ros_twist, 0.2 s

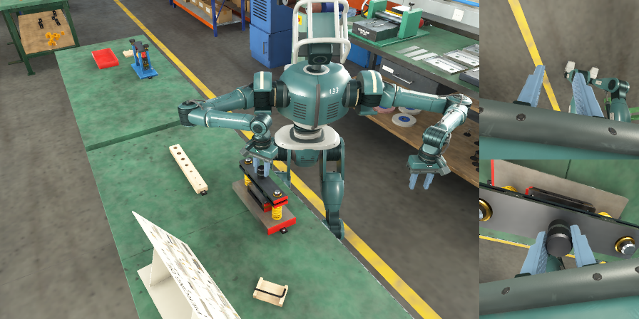R 355 -213 175, 0 0 -100, -52 -85 0, 31. L 400 350 150, 0 0 -100, 3 -100 0, 40. Base. Camera 1452 -200 1067, -79 -7 -61, -6 100 -4

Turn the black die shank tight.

right_twist: {linear: {x: 0.000, y: 0.000, z: 0.000}, angular: {x: 0.01, y: 0.00, z: -2.10}}
right_gripper: {position: 0.001}
left_twist: {linear: {x: 0.000, y: 0.000, z: 0.000}, angular: {x: 0.00, y: 0.00, z: 0.00}}
left_gripper: {position: 0.040}
cmd_vel: {linear: {x: 0.000, y: 0.000}, angular: {z: 0.00}}
